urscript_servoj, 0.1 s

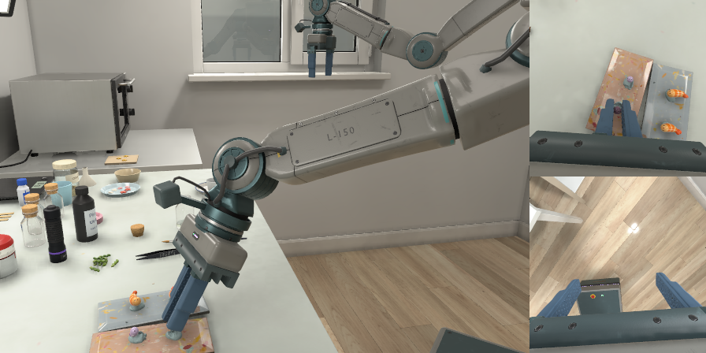R joints 48 0 68 0 -115 0, 725 -239 1024, 0 0 -100, 0 -100 0, 110. L joints -8 51 69 28 -51 -121, 422 761 778, 24 44 -87, 88 -48 0, 11. Torso joints 858. Camera 56 1110 1108, 53 -80 -28, -84 -55 0
servoj([0.8365, 0.0010, 1.1793, 0.0000, -2.0148, -0.0012]) # right
rq_move(0) # right
servoj([-0.1350, 0.8818, 1.2119, 0.4823, -0.8828, -2.1192]) # left
rq_move(230) # left
set_torso([0.858])

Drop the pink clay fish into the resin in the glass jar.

servoj([-0.1667, 0.9274, 1.2720, 0.5129, -0.9131, -2.0856]) # left
rq_move(234) # left
